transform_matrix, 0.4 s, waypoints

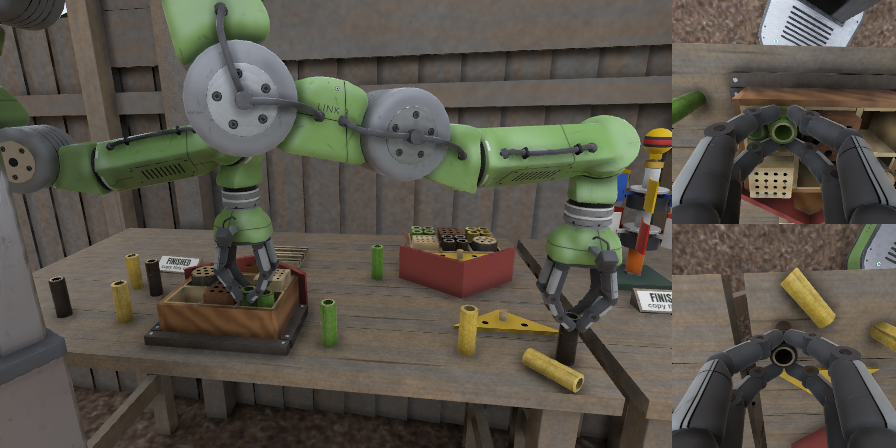R 467 -514 80, 0 0 -100, -40 92 0, 0, tips 19 -8 146, 18 8 146, -18 8 146, -18 -9 146. L 259 -37 96, 0 1 -100, -40 92 1, 5, tips 19 10 147, 18 -11 147, -18 -11 147, -18 9 147. Base. Camera -198 -526 404, 80 53 -29, 55 -84 -2
right matrix: -0.915 -0.402 0.000 0.467 -0.402 0.915 0.002 -0.514 -0.001 0.002 -1.000 0.080; gripper: 0.000; thumb: 0.019 -0.008 0.146; index: 0.018 0.008 0.146; middle: -0.018 0.008 0.146; ring: -0.018 -0.009 0.146
left matrix: -0.916 -0.400 0.000 0.259 -0.400 0.916 0.013 -0.037 -0.005 0.012 -1.000 0.096; gripper: 0.005; thumb: 0.019 0.010 0.147; index: 0.018 -0.011 0.147; middle: -0.018 -0.011 0.147; ring: -0.018 0.009 0.147
base: 0.000 0.000 0.000

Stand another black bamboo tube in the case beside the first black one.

right matrix: -0.915 -0.403 -0.001 0.467 -0.403 0.915 0.002 -0.514 0.000 0.003 -1.000 0.080; thumb: 0.019 -0.005 0.145; index: 0.018 0.006 0.146; middle: -0.018 0.005 0.145; ring: -0.018 -0.006 0.145
left matrix: -0.916 -0.400 0.000 0.259 -0.400 0.916 0.013 -0.036 -0.005 0.012 -1.000 0.096; gripper: 0.020; thumb: 0.019 0.016 0.147; index: 0.018 -0.018 0.147; middle: -0.018 -0.018 0.146; ring: -0.018 0.019 0.146
